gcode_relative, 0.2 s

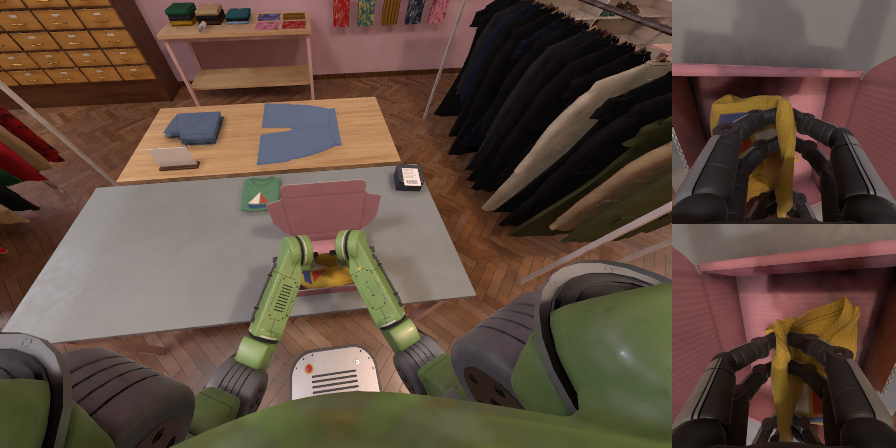R 462 -78 82, 35 2 -94, -94 1 -34, 4, tips 18 -12 146, 18 8 145, -18 9 144, -18 -10 146. L 461 56 83, 34 -1 -94, 94 0 34, 3, tips 18 9 146, 18 -10 145, -18 -7 144, -18 11 146. Base. Camera 103 -9 834, 55 -7 -83, -12 -99 0

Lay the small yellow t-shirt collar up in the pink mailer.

T1 G91 G1 X1.8 Y-0.1 Z-1.6 A0.0 B0.0 C0.0 S0.0
T2 G91 G1 X2.9 Y-0.4 Z-1.7 A0.0 B0.0 C0.0 S0.0
